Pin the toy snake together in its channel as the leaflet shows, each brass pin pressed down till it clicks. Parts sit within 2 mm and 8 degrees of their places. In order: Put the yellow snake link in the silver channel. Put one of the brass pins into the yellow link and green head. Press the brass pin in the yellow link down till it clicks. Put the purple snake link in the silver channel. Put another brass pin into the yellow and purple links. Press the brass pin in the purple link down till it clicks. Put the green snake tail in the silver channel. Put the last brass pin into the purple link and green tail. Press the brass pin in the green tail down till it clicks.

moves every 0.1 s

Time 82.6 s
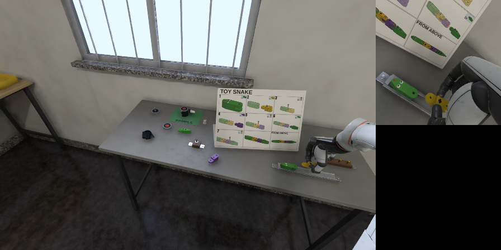C539 R634662373497599485526515595006t525546654i525583657m509564589r485561580l469559572e574547276

R501503499500501499500
hold
hold
hold
hold
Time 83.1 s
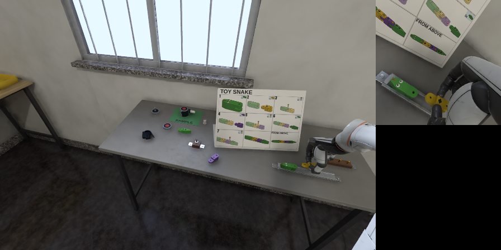C539 R634662374498599485527515595006t525546654i525583657m509564589r485561580l469559572e575547276

hold
R499499500
hold
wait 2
R499501499
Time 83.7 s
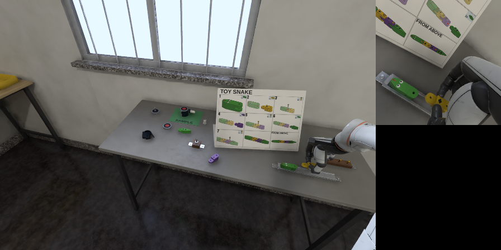C539 R634662374498599485527515595006t525546654i525583657m509564589r485561580l469559572e574547276

R498503499
R496504499
R496503498
R496503498
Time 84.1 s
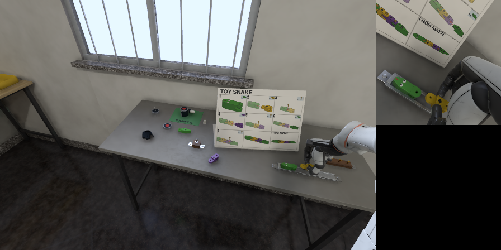C539 R632664373498599485527515595006t525546654i525583657m509564589r485561580l469559572e574547277

R496503499
R496504499
R497504499
R499504499
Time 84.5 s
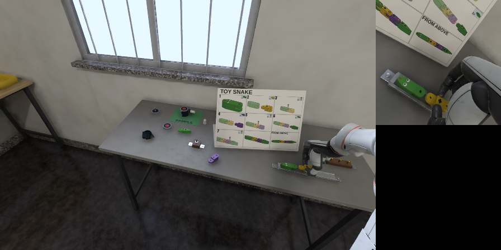C539 R631666373498599485527515595006t525546654i525583657m509564589r485561580l469559572e574547277

R499503500
R500502501
R500500502502500499500
R500499501505500499500
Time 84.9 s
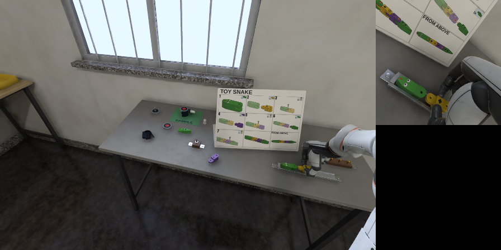C539 R631667374499599487527513595007t525546654i525583657m509564589r485561580l469559572e574548277

R499499499508500498500
R499501497509500497500
R498502497509501497500
R498503497507501498500
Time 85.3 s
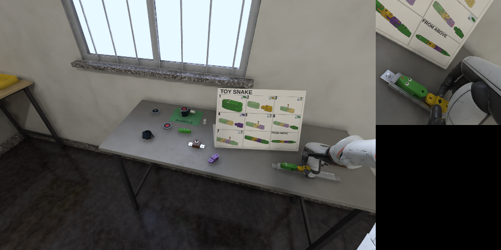C539 R630668374502600499528500596006t525546654i525583657m509564589r485561580l469559572e573545274

R498502498504500499500
R496500499
R495500500
R494500500
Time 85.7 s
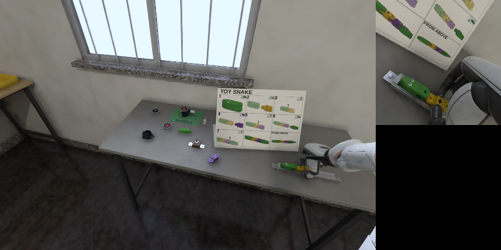C539 R629668374503600502527498596006t525546654i525583657m509564589r485561580l469559572e572545273

R494500500
R493500501
R494500501
R494500501
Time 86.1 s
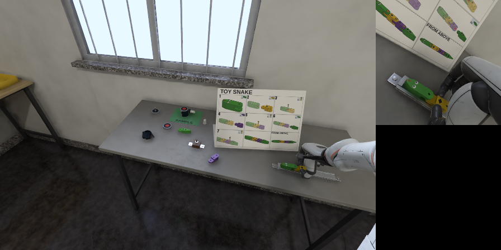C539 R627669375503600501527498596006t525546654i525583657m509564589r485561580l469559572e571544273

R494500501
R495500501
R496500500
hold
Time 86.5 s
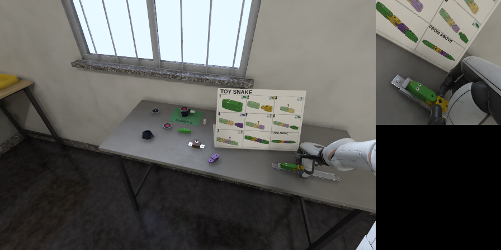C539 R625669375503600501527498596006t525546654i525583657m509564589r485561580l469559572e570544273

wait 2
Rt500504499i501496498
Rt500501500i500499500
Rt500499500i500501500
Rt500498500i500501500
Rt501498500i500502500
Rt501497500i500502500
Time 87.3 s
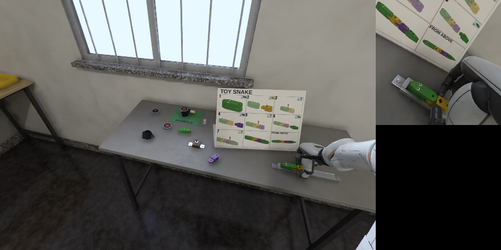C539 R625669375503600501527498596010t524544654i525585657m509564589r485561580l469559572e570544273

Rt500494500i499509499m500498505r500498503l501498503
Rt499496500i499507499m500499508r500497509l501496504
Rt499499500m500499508r500500507l501498507
Rm500500509r500499504l500499505
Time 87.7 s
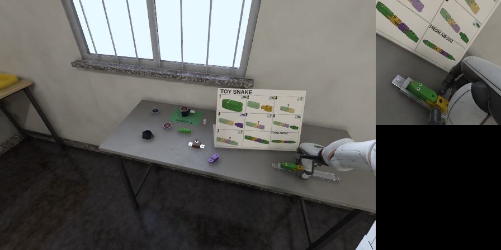C539 R625669375503600501527498596017t524539654i524593656m509563596r486558587l470556577e570544273

R500495499m499499508r500500503l500500503
R500489499r500500503l501500502
R504481500t500505500i500496500m500500503r500499505l501500505
R512474500m500500502
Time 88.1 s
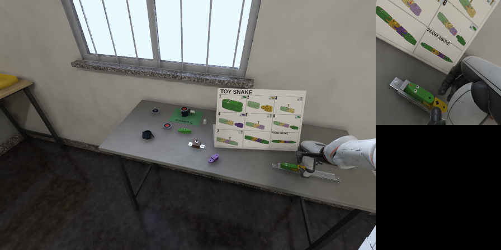C539 R625665375503600502527498596014t524541654i524592656m509562604r486558591l470555582e569543271

R524474501i500496500r500499503
R538481502499500500500t500502500i500496500
R547491502499500499500
R550497502499500499500t500502500
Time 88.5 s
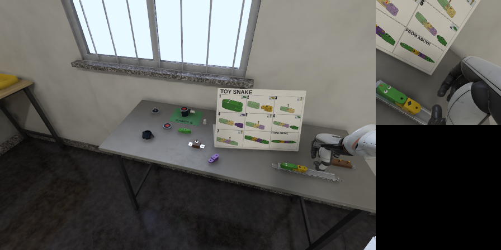C539 R638657376503600501527499596008t524545654i525588656m509561605r486557594l470555585e574545272

R550499503t501500500i500498499m500500499r500500499l500500499
R550499503500500499500t500499500i500499500m500501500r500501500l501500500
R550499502500500498500t500500499i500499500
R548498502t500503499i501496499m500500498r500500498l500500498
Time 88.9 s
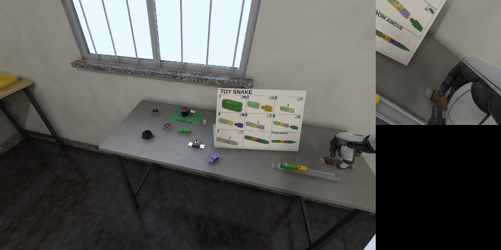C539 R663657378504600499527500596008t524546654i525587657m509562605r486557594l470555585e586554278

R546499503t500501500i500499499m500500501r500499500l500500499
R543499503500500498500t500500501i500501500r500500501l500500501
R534501502
R523503501i500500501l500500501
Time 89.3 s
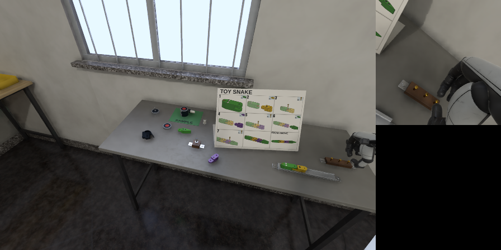C539 R681657379505600498526500596006t524547654i525587656m509562605r486557594l470555585e597564283

R513504501
R505502501
hold
hold
